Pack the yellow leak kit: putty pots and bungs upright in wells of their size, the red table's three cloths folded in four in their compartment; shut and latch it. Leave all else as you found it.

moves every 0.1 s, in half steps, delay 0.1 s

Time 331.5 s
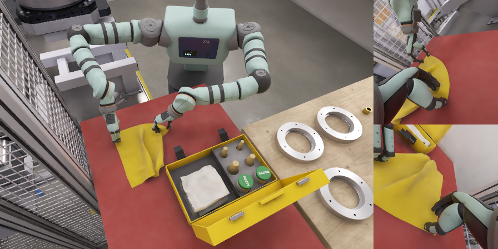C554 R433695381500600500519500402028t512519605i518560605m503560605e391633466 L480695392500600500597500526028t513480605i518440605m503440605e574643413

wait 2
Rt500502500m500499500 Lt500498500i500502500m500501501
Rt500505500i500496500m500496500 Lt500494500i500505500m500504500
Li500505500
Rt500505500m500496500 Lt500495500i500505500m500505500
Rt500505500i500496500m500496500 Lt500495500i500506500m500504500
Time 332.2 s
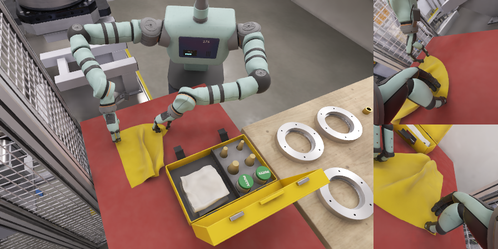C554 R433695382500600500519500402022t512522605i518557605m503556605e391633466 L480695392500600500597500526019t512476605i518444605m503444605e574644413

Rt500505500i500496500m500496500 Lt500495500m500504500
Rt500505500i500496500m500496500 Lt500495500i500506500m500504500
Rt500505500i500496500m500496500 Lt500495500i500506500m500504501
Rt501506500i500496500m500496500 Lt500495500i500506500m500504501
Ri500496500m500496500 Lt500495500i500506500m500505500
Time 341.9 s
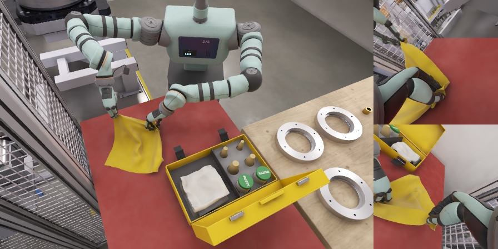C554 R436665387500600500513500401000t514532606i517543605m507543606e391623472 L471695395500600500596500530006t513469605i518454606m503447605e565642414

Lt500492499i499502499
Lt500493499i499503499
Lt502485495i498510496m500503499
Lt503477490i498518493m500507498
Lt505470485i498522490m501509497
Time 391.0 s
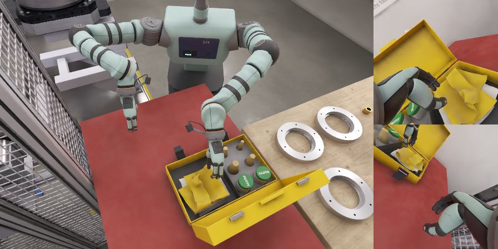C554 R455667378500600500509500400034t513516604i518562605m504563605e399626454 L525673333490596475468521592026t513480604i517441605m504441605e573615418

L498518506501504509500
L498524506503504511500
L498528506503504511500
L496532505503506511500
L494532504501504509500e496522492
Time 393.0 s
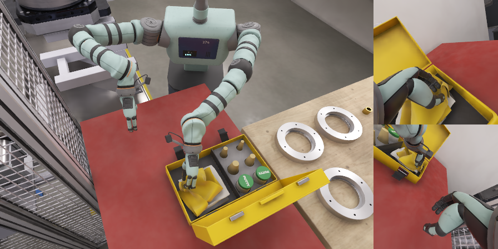C554 R455667378500600500509500400034t513516604i518562605m504563605e400626454 L504684329478595479471514595015t513472603i517445604m504445605e556632417

L527470515501502496500t500507501m500497501e521466500
L529474515502502494500e523470501
L531474516502502494500e525474500
L531474516502500494500
L531474514502500494500
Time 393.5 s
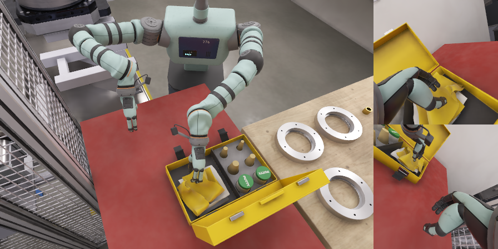C554 R455667378500600500509500400034t513516604i518562605m504563605e400626454 L511677332482596480473514595025t513479604i517442605m504442605e564621417

L529476514504502495500
L527480513504502495500
L522482511501500496500
L516484509
L512488508501500498500
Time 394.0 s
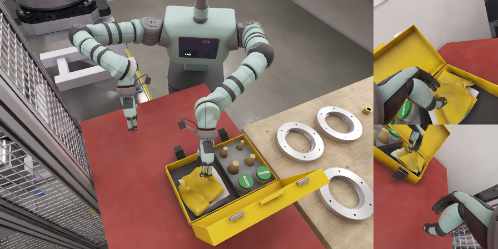C554 R456667378500600500509500400034t513516604i518562605m504563605e399626454 L517672335486597482474514595025t513480604i517442605m504442605e570616418

hold
L505496504
hold
hold
L499502502
L496508499
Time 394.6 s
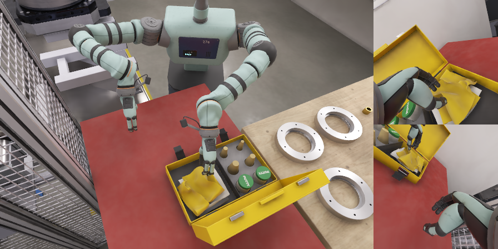C554 R455667378500600500509500400034t513516604i518562605m504563605e399626454 L518671335487597482474514596025t513480604i517442605m504442605e570616418

L491514495499498502500
L489518494499498504500
L487522494498498506500
L485524493
L485528493499498504500
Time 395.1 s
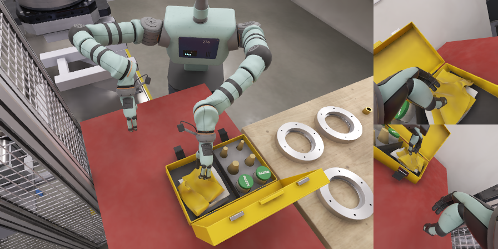C554 R455667378500600500509500400034t513516604i518562605m504563605e399626454 L515677333484597482472513595025t513480604i517442605m504442605e566622417

L487528494
L495530496497498503500
L502530501
L511526506
L522518509
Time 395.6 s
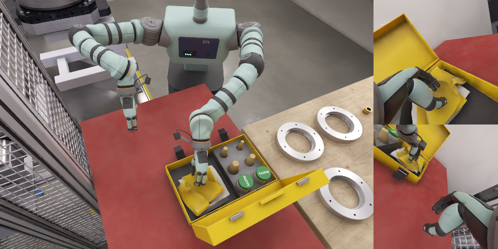C554 R455667378500600500509500400034t513516604i518562605m504563605e400626454 L513686331482596480471514595025t513480604i517442605m504442605e563628416

L532508512
L535502515e526486498
L536498513e527486500
L536496513e527486500
L536492513
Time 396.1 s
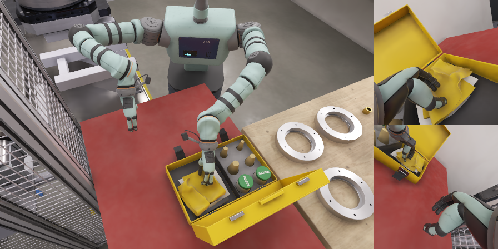C554 R456667378500600500509500400034t513516604i518562605m504563605e399626454 L521688334482596480471514594025t513480604i517442605m504442605e572623416

L530484512
L518474510
L506466506
L500460506503502499500
L496460505501502496500
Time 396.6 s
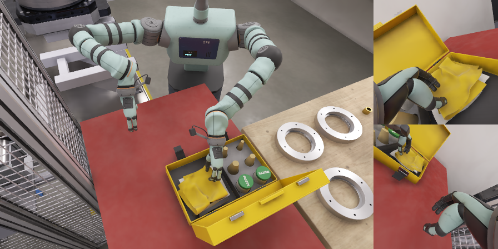C554 R456667378500600500509500400034t513516604i518562605m504563605e399626454 L525683336483596480471514595025t513480604i517442605m504442605e576618417

L494462506501502496500
L492464506501502496500
L492468504501502496500
L494472504501502496500
L496478505
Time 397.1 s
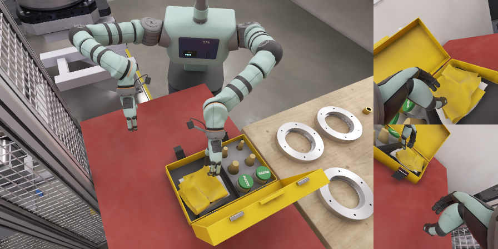C554 R455667378500600500509500400034t513516604i518562605m504563605e399626454 L523674336486597482473514595025t513480604i517442605m504442605e575614419

L499484504
L501490503
hold
hold
L499500504t500497500i500502500m500503500
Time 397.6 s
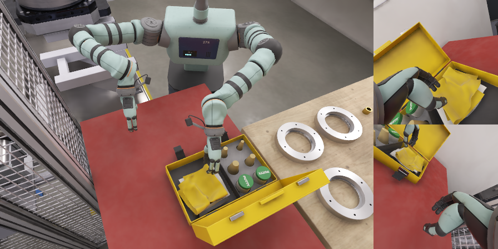C554 R456667378500600500509500400034t513516604i518562605m504563605e399626454 L522671336486597482474514595025t513480604i517442605m504442605e575614419

L492502504502500501500t500495500i500504500m500505500
L487506506i500504500m500506500
L483510507504500501500t500496500i500504500
L479512506504498501500i500502500m500501500
L477512505504498501500t500490497i500507498m500504498
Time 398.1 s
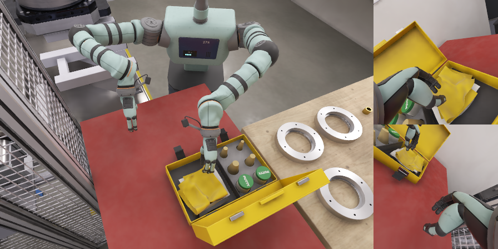C554 R455667378500600500509500400034t513516604i518562605m504563605e399626454 L518674337486598485473511596015t513474604i517447605m504448606e571616418

L477512507503500503500t500499500i500501500m500501500
L477514507503498503500t500493498i500505499m500504499e470514501
L477514507503498503500t500503501i500498501m500499501e469518498
L477512507504498501500t500498500i500501500m500501500
L477512505504498501500t499504502i500498501m500498501
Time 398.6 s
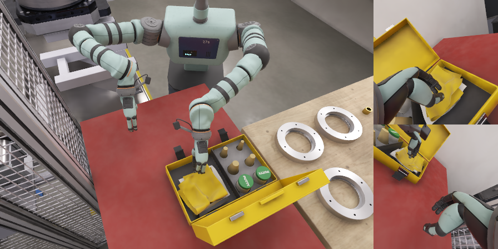C554 R455667378500600500509500400034t513516604i518562605m504563605e399626454 L511679338484598488471507596008t513470603i517450605m504450605e564620418

L477512505503500503500t500503501
L479516506503500503500
L483516507t500501500m500499500
L490520505
L499526504
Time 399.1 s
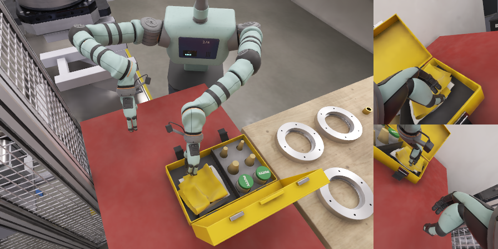C554 R455667378500600500509500400034t513516604i518562605m504563605e400626454 L505684339483598491471504596012t513473604i517449605m504448606e559625418

L503528503
L503526503
L497520497
L491512489
L488502484
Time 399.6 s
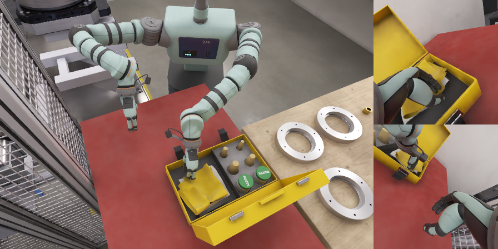C554 R456667378500600500509500400034t513516604i518562605m504563605e400626454 L504691338483598491471504596012t513473604i517449605m504448605e556631417

L489494482
L492482491
L499472502500500500500
L504464506
L508466507
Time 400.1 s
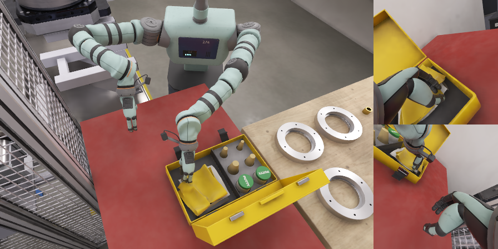C554 R455667378500600500509500400034t513516604i518562605m504563605e400626454 L502686335483598492471503596012t513473604i517449605m504448605e551634418

L513470506498500499500
L519474506496500499500
L525476506496500499500
L527476507496502499500e528474498
L529478507496502499500e523472499
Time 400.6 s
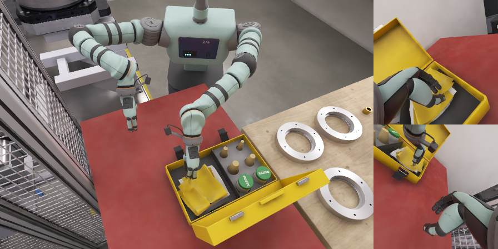C554 R455667378500600500509500400034t513516604i518562605m504563605e400626454 L506680335484598489472507596012t513473604i517449605m504448605e558626418

L527478507496502499500
L527478507496502499500
L527478507497502497500
L528478505497500497500
L526478504496500499500
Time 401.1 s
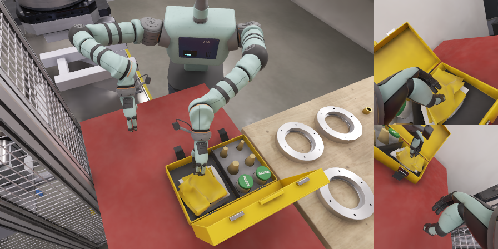C554 R455667378500600500509500400034t513516604i518562605m504563605e399626454 L513675336486598485473511596012t513473604i517449605m504448605e565618418

L523482505496502499500
L519484506
L515486505498500499500
L511490504498500499500
hold
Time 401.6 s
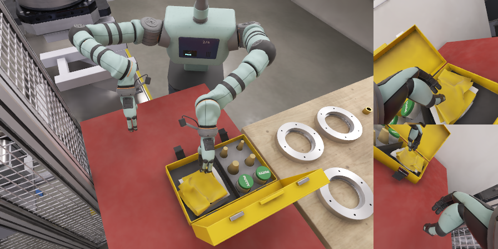C554 R455667378500600500509500400034t513516604i518562605m504563605e399626454 L518672336487598482474514596012t513473604i517449605m504448605e570615419

hold
hold
L510486501495502496500t500505500i500495500m500495500
L518472502489502494500t500511500i500489500m500489500
R503496503 L525460502484502491500t500516500i500484500m500486500
L534450500479504487500t500516500i500485500m500485500
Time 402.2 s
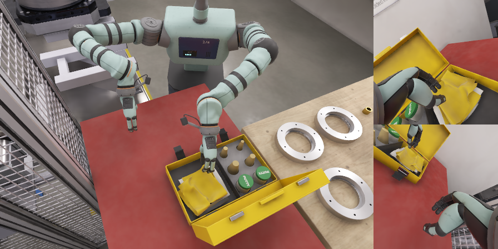C554 R455667378500600500509500400034t513516604i518562605m504563605e399626454 L520668336489597477476520595024t513479605i517442606m504442605e573611420

L538442500475504486500
L542438499473504485500e519462519
L543436497472504483500t500502500
L543434497472504483500
L545436489471504485500
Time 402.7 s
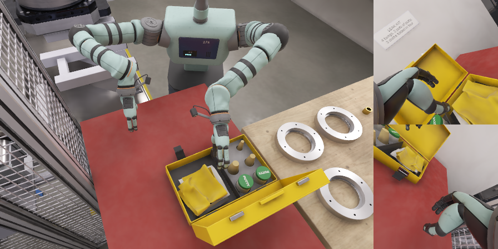C554 R456667378500600500509500400034t513516604i518562605m504563605e399626454 L531652334502589454484546588050t513492605i517430605m503429605e579600425

L552440477473504487500
L553450460473506491500
L555456446474506496500
L555462440475506498500e513524485
L554462437475506498500
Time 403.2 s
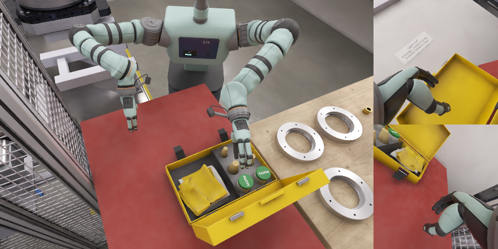C554 R456667378500600500509500400034t513516604i518562605m504563605e400626454 L545637323506574433493567574050t513492605i517430605m504429605e587602425

L554466437477504499500
L552474437479504500500
L542492440485504500500
L532506447492502499500
L523510461
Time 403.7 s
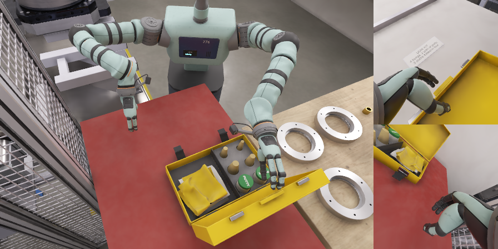C554 R456667378500600500509500400034t513516604i518562605m504563605e399626454 L557632305504563422497578562050t513492605i517430605m504429605e586613420

L514508475
L507504490
hold
hold
hold
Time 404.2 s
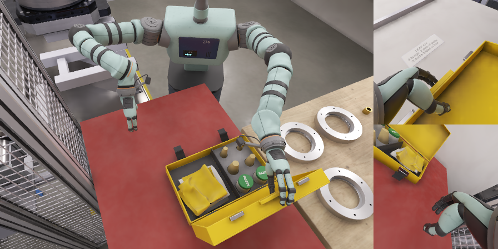C554 R456667378500600500509500400034t513516604i518562605m504563605e399625454 L560634299504562421497579562050t513492605i517430605m504429605e584617418

hold
hold
L499502504t500495500i500505500m500505500
L496506505
L494504511502500501500t500495500m500505500
L492500518t500499500i500501500m500501500e499490504
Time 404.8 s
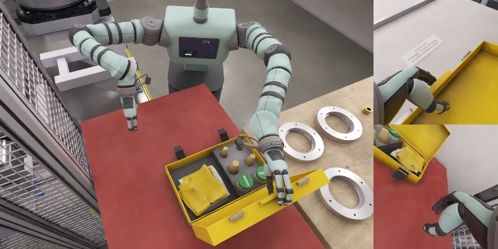C554 R456667378500600500509500400034t513516604i518562605m504563605e399626454 L559635300504562422497578562042t513488605i517434605m504434605e584618418

L492494525504500501500t500493499i500505499m500503499e500478506
L491492529506500500500t501485497i500511498m500506498e503478509
L490488532506498500500t502477495i500517497m500508498
L488488532506498500500t501484496i500513498
L488492530508498501500t499510502i500496501m500497501
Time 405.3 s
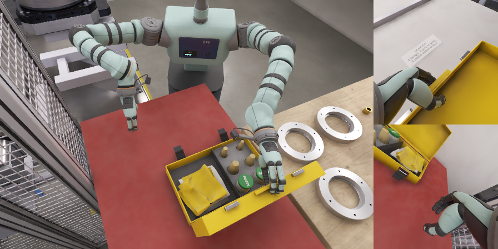C554 R456667378500600500509500400034t513516604i518562605m504563605e399626454 L555633306505565424496576565015t514469601i518442604m504441604e586610421

L490494530508498501500i500493501
L488494530508498501500i500493501e509492505
L488492530508498501500
L488490530508498502500i500498500
L488490532508498502500
